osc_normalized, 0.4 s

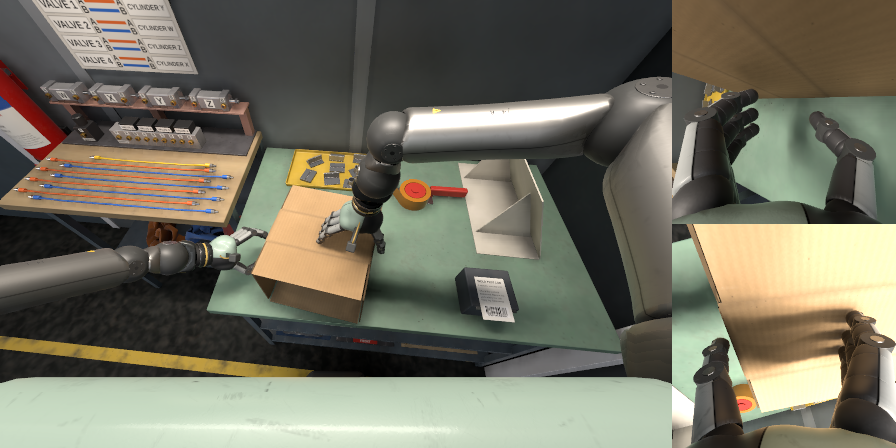R 467 -38 190, 5 14 -99, 24 96 15, 126, tips 0 -76 145, 23 75 146, 0 75 146, -23 75 146. L 505 215 76, 41 -72 -56, -76 7 -65, 60, tips 0 40 145, 23 -37 147, 0 -38 146, -23 -37 147. Base. Head 0 55. Camera 125 2 752, 57 0 -82, 0 -100 0

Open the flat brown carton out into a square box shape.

[0.000, 0.000, 0.000, 0.000, 0.000, 0.000, -0.86, 0.000, 0.000, 0.000, 0.000, -0.007, 0.004, 0.000, 0.000, 0.000, 0.000, 0.000, 0.000, -0.212, 0.092, 0.077, 0.070, -0.379, -0.213, 0.05, 0.000, 0.000, 0.000, 0.000, 0.000, 0.000, 0.000, 0.000, 0.000, 0.000, 0.000, 0.000, 0.000, 0.000, 0.000, 0.000, 0.000]
